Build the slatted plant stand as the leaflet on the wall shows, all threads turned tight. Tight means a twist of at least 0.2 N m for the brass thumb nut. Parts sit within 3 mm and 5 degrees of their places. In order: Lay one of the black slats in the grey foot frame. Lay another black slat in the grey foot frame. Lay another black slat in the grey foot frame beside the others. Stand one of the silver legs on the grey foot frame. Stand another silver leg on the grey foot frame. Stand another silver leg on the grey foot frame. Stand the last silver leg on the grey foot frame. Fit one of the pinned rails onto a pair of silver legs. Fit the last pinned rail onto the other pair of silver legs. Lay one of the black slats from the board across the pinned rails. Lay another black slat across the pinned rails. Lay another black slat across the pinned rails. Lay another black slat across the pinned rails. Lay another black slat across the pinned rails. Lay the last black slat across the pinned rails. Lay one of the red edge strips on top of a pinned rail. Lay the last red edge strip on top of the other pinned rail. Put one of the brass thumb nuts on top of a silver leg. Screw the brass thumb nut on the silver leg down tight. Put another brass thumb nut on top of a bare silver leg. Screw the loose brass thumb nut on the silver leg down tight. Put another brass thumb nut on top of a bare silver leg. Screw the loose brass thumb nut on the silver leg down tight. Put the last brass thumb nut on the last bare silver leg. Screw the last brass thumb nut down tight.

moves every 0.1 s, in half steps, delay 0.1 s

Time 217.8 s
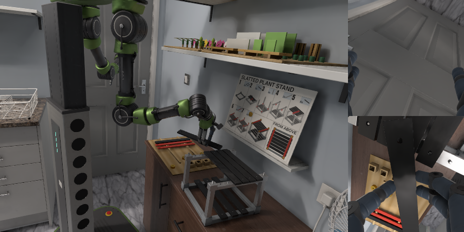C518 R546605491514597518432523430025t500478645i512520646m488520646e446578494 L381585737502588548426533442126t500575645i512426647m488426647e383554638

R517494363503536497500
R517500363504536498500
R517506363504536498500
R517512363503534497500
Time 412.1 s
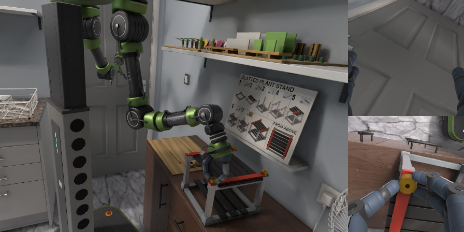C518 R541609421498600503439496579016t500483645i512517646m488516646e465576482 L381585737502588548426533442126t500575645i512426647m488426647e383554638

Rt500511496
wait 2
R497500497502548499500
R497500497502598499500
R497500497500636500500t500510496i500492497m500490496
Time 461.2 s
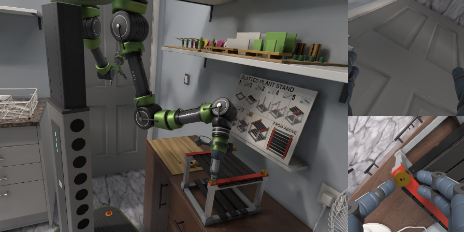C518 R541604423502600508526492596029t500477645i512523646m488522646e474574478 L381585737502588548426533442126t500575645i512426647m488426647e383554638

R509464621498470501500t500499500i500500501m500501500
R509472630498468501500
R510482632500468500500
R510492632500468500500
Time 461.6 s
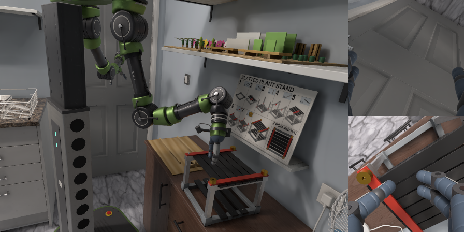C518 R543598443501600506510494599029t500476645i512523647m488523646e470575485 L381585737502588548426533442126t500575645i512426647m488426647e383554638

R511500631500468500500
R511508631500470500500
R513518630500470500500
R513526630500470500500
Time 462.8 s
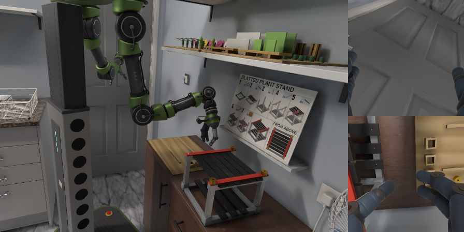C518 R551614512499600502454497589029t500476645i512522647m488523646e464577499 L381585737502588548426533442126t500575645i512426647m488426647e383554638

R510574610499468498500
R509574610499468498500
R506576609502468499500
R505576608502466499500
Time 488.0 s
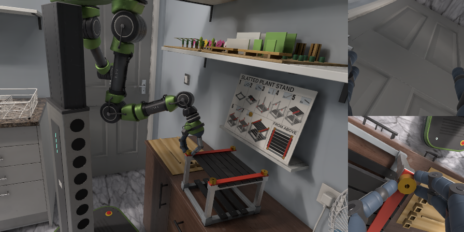C518 R523610473492600504413491548021t500481646i512519647m488518646e431577497 L381585737502588548426533442126t500575645i512426647m488426647e383554638

R496500495502588499500t500505498i500496499m500497499
R496500495500626500500t500505498i500496499m500496499
R498500495500640500500t500506498i500495498m500494498
R498500496498644501500
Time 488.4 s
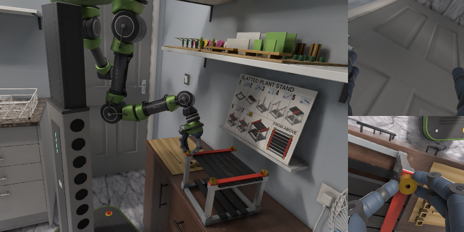C518 R523610473495600507437491577018t500482644i512518646m488517646e433577496 L381585737502588548426533442126t500575645i512426647m488426647e383554638

R498498496498638501500t500506498i500496499m500495499
R498498496498598501500t500502500i500499500m500499500
R500498496500554500500t500499500i500501500m500501500
Rt500498500i500502500m500502500
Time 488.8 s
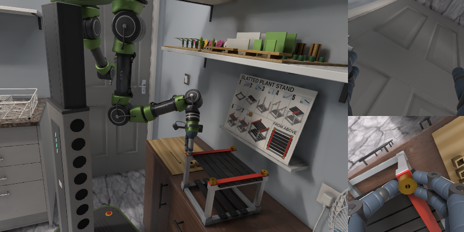C518 R522610473501600508509492599018t500482644i512518646m488517646e441578494 L381585737502588548426533442126t500575645i512426647m488426647e383554638

Rt500496500i500504500m500504500
R499500498
Rm500503500
Rt500498500i500502500m500502500
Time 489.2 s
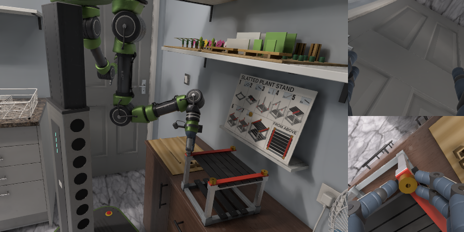C518 R522610472502600508518491598025t500479645i512521646m488521646e443578494 L381585737502588548426533442126t500575645i512426647m488426647e383554638

Rt500498500i500502500m500502500
Rt500498500
R499500498500492500500
R499500498500452500500t500499500
R502500499500406500500
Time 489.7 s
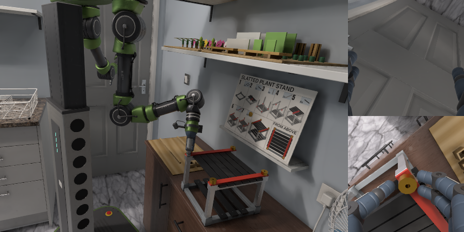C518 R522610473501600508515491598030t500476645i512523646m488523646e443578494 L381585737502588548426533442126t500575645i512426647m488426647e383554638

R502500499500372500500
R502500499499360498500t500503500i500497500m500497500
R502500499499358498500i500496500m500496500
R504500498499366498500t500504500
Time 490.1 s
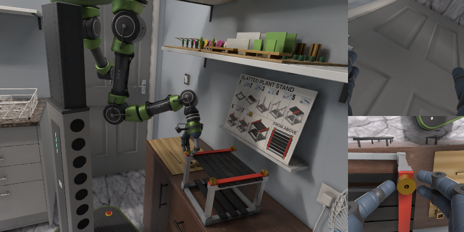C518 R523610473494600507437491577027t500478645i512522646m488521646e433577496 L381585737502588548426533442126t500575645i512426647m488426647e383554638

R503498497499404498500t500503500i500496500m500496500
R502500495501456497500t500499500i500501500m500501500
R498500495501528497500t500506499i500495499m500495499
R496500495500588500500t500514495i500489497m500489497
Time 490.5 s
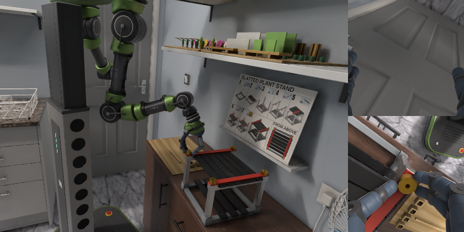C518 R523610473493600505414491551023t500480645i512519646m488519646e431577497 L381585737502588548426533442126t500575645i512426647m488426647e383554638

R496500495500626500500t500522490i500482493m500482493
R498500496500640500500t500519491i500486494m500486494
R498498496498644501500t500517493i500488495m500487495
R498498496498638501500t500512496i500491497m500491497
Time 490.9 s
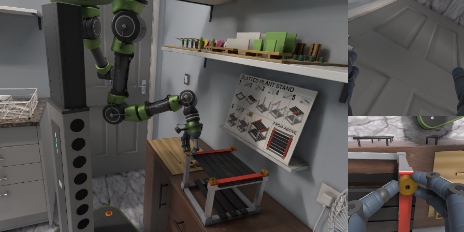C518 R522610473497600509464491593015t500483644i512516645m488516645e435577495 L381585737502588548426533442126t500575645i512426647m488426647e383554638

R498498496498598501500t500504499i500497499m500497499
R500498496498554501500t500499500i500501500m500501500
Rt500498500i500502500m500502500
R501498497500496500500t500497500i500503500m500503500
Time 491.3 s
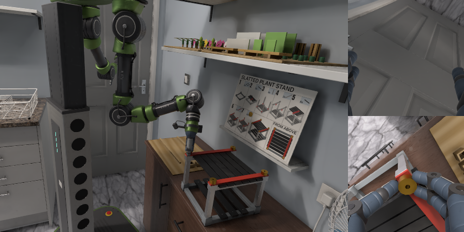C518 R522610473501600508517492598020t500481644i512518646m488518646e443578494 L381585737502588548426533442126t500575645i512426647m488426647e383554638

R501500497502454499500t500497500
R502500499502406499500
R502502499500372500500i500502500m500503500
R502500499500360500500t500502501i500498501m500498501
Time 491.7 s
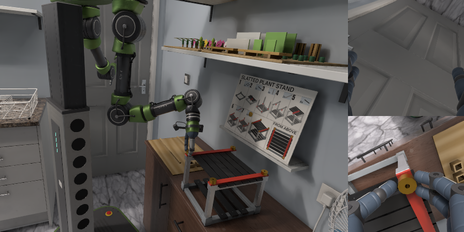C518 R523610473498600509485491598024t500478644i512520646m488520646e440578494 L381585737502588548426533442126t500575645i512426647m488426647e383554638

R502500499499358498500i500497501m500497501
R502498499501364497500
R501500497498402496500t500502500i500498500m500498500
R501500497499456498500t500507497i500495498m500495498
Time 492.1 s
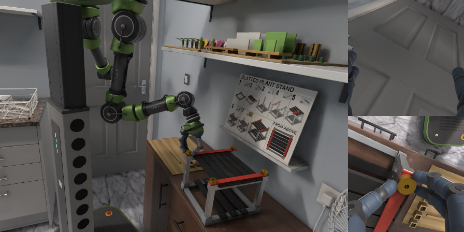C518 R523610473492600505418491556021t500480645i512518647m488518647e432577497 L381585737502588548426533442126t500575645i512426647m488426647e383554638

R500500496499530498500t500509497i500494498m500494498
R498500495500588500500t500507497i500494498
R498500495500626500500t500509498i500493498m500493498
R498498495500640500500t500507498i500494498m500494498
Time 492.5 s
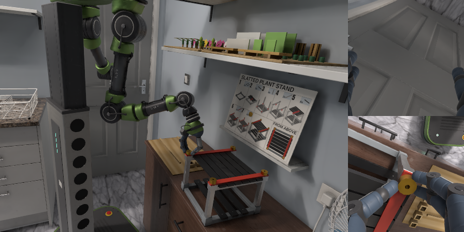C518 R523610473494600506429491570018t500482644i512516646m488517646e431577497 L381585737502588548426533442126t500575645i512426647m488426647e383554638

R498498495500644500500i500495498
R498498496498638501500t500505499i500496499m500496499
R498498496498598501500t500502500i500499500m500499500
R499498498498554501500t500499500i500501500m500501500
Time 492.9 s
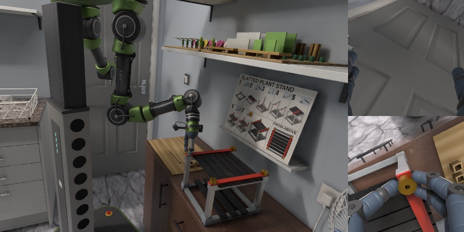C518 R522610473500600509503491600018t500482645i512516646m488517646e439578494 L381585737502588548426533442126t500575645i512426647m488426647e383554638

Rt500498500i500502500m500502500
R501500497500496500500t500497500i500503500m500503500
R501500497502452499500t500496500i500504500m500504500
R501500497502406499500t500497500
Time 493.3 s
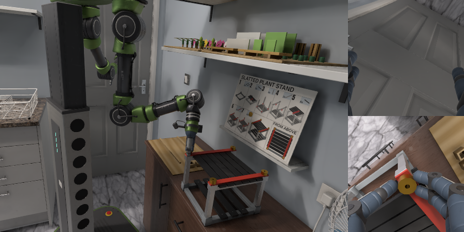C518 R522610473501600508515492599023t500479645i512519646m488519647e443578494 L381585737502588548426533442126t500575645i512426647m488426647e383554638

R501500497500374500500i500503500m500503500
R502500499500360500500t500504500i500496500m500496500
R502500499499356498500
R504500498501364497500m500495500
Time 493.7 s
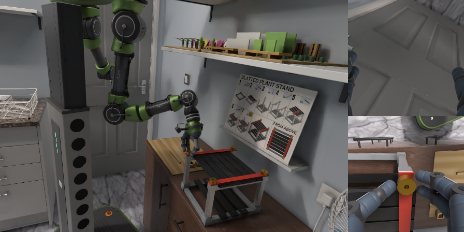C518 R523610473494600508446491584025t500479645i512520647m488521647e435577495 L381585737502588548426533442126t500575645i512426647m488426647e383554638

R503500497500404496500t500502499i500498499m500498499
R503500497499456498500t500507497i500495498m500495498
R498500496499528498500t500509496i500493497m500494497
R498500495500588500500t500511496i500492497m500492497
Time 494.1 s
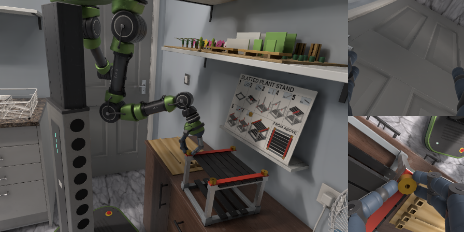C518 R523610473493600504412492547019t500482644i512517646m488517646e431576498 L381585737502588548426533442126t500575645i512426647m488426647e383554638

R496498495500626500500t500512496i500490497m500491497
R498498495500640500500t500513495i500490496m500490497
R496498495498644501500t500511496i500491497m500492497
R498498495498638501500t500508497i500494498m500495498
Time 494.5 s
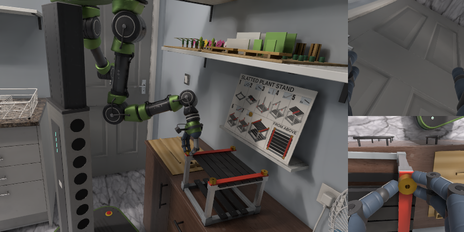C518 R523610473497600509464491593016t500483644i512516646m488516646e435577495 L381585737502588548426533442126t500575645i512426647m488426647e383554638

R498498496498598501500t500503499i500498499m500498499
R498498496498554501500t500499500i500501500m500501500
Rt500498500i500502500m500502500
Rt500496500i500503500m500503500
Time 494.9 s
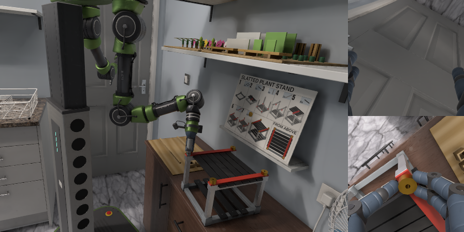C518 R522610472501600508518492598020t500481644i512518646m488518646e442578494 L381585737502588548426533442126t500575645i512426647m488426647e383554638

hold
Rt500498500i500502500m500502500
Ri500502500m500502500
Rt500499500i500503500m500502500
R501500497502474499500t500498501m500503500
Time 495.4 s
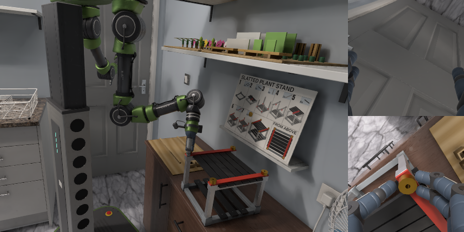C518 R522610472501600508518492598026t500478644i512521646m488521646e443578494 L381585737502588548426533442126t500575645i512426647m488426647e383554638

R502500499502428499500t500497501
R502500499502388499500i500501501m500502501
R502500499499364498500
R502500499499358498500t500504501i500496501m500496501
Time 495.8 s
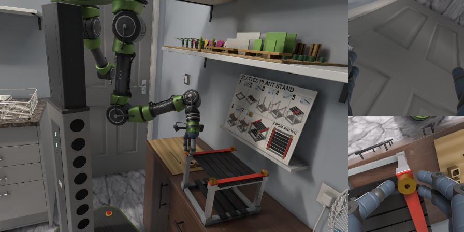C518 R523610473497600509475491596031t500476645i512523646m488524646e439578494 L381585737502588548426533442126t500575645i512426647m488426647e383554638

R502500499499356498500i500495500m500495500
R503500497499382498500i500494500m500495500
R503498497500426496500t500503499i500497499m500497499
R500500496501492497500t500510497i500492498m500492498
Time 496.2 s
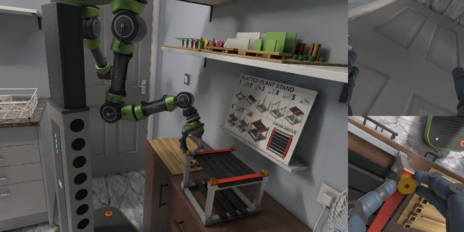C518 R523610473493600504412492548022t500480646i512518647m488519647e431577497 L381585737502588548426533442126t500575645i512426647m488426647e383554638

R498500496500562500500t500515494i500488496m500488496
R498500495500612500500t500511496i500490497m500491498
R498500495500636500500t500506498i500495499m500496499
R496500495500642500500t500505499i500496499m500497499
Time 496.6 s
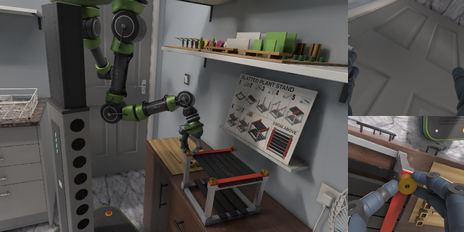C518 R523610473495600507437491577017t500483645i512516646m488516646e432577496 L381585737502588548426533442126t500575645i512426647m488426647e383554638

R496498495498644501500t500504499m500497499
R498500496498620501500t500502499i500498499m500498499
R498500496498576501500t500501500i500499500m500499500
Rt500499500i500501500m500501500
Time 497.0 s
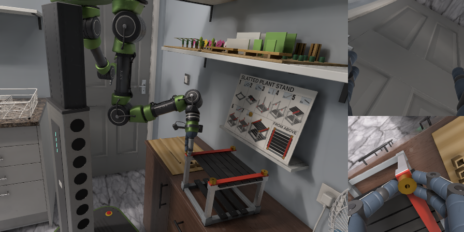C518 R522610473501600508509492599018t500482645i512517647m488517646e440578494 L381585737502588548426533442126t500575645i512426647m488426647e383554638

Rt500498500i500503500m500503500
R501500497501476502500t500496500i500504500m500504500
R501500497500430500500t500495500i500506500m500505500
R504500498502388499500
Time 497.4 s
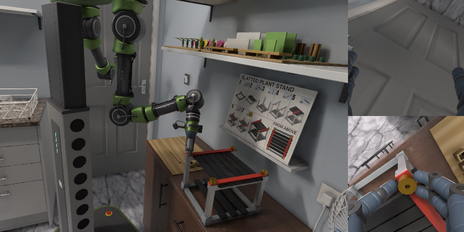C518 R522610473501600508510492599024t500479645i512520647m488520646e442578494 L381585737502588548426533442126t500575645i512426647m488426647e383554638

R502500499502364499500m500503500
R502498499499358498500t500504500i500495500m500495500
R502500499499356498500i500495500m500495500
R503500497498382496500i500495500
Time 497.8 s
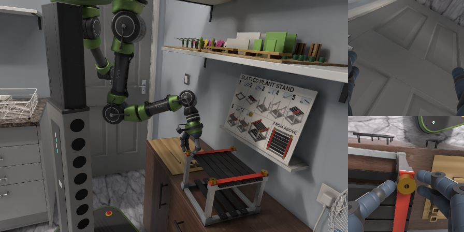C518 R523610473494600507438491578027t500478645i512521647m488521646e434577496 L381585737502588548426533442126t500575645i512426647m488426647e383554638

R503498497500426496500i500498499
R500500496499492498500t500509497i500493498m500493498
R498500496500560500500t500514494i500489496m500489496
R498500495500610500500t500511496i500491497m500492497
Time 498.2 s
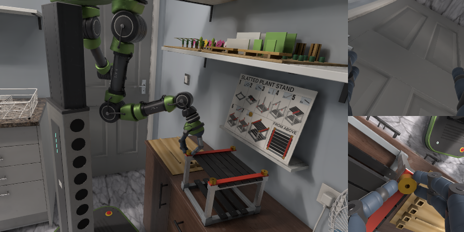C518 R523610473493600504414492551018t500482645i512517646m488517646e431576498 L381585737502588548426533442126t500575645i512426647m488426647e383554638

R498500495500636500500
R498498495500644500500t500509497m500493498
R498498495500646500500
R498498496498620501500t500504499i500496499m500496499
